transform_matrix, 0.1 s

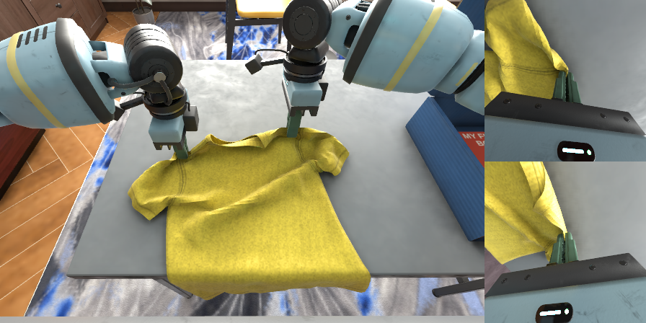R 559 -105 52, -14 -1 -99, 99 1 -14, 3. L 526 126 22, 0 1 -100, 100 0 0, 3. Base. Head 0 54. Camera 218 0 416, 58 0 -81, 0 -100 0
right matrix: -0.008 0.990 -0.138 0.559 1.000 0.008 -0.007 -0.105 -0.005 -0.138 -0.990 0.052; gripper: 0.003
left matrix: -0.003 1.000 -0.003 0.526 1.000 0.003 0.008 0.126 0.008 -0.003 -1.000 0.022; gripper: 0.003
base: 0.000 0.000 0.000
head: -0.001 0.950

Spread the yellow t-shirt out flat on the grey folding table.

right matrix: -0.008 0.993 -0.121 0.556 1.000 0.008 -0.007 -0.106 -0.006 -0.121 -0.993 0.058; gripper: 0.000
left matrix: -0.003 1.000 -0.004 0.525 1.000 0.003 0.008 0.126 0.008 -0.004 -1.000 0.029; gripper: 0.005
head: -0.001 0.948
